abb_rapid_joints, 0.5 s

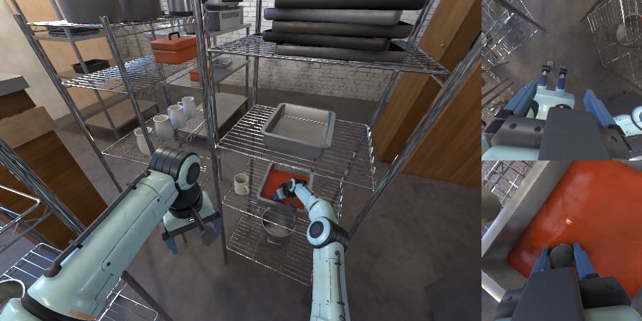R joints 42 58 25 44 -23 38 -27, 550 -527 23, 51 -3 -86, -6 -100 0, 46. L joints -48 22 3 71 -20 97 48, 294 -47 404, 0 0 -100, 0 -100 0, 94. Torso joints 296. Camera 32 -38 841, 69 -34 -64, -45 -90 0
T_ROB_R: MoveAbsJ [42.2,57.8,25.2,44.2,-22.6,38.1,-27.4], vmax, fine, tool0;
T_ROB_R: g_MoveTo 46.0;
T_ROB_L: MoveAbsJ [-47.6,22.3,2.9,71.0,-19.9,97.1,48.4], vmax, fine, tool0;
T_ROB_L: g_MoveTo 94.0;
Set_torso [296.4];

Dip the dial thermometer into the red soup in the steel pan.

T_ROB_R: MoveAbsJ [42.1,57.8,25.1,44.0,-22.7,38.2,-27.3], vmax, fine, tool0;
T_ROB_R: g_MoveTo 58.7;
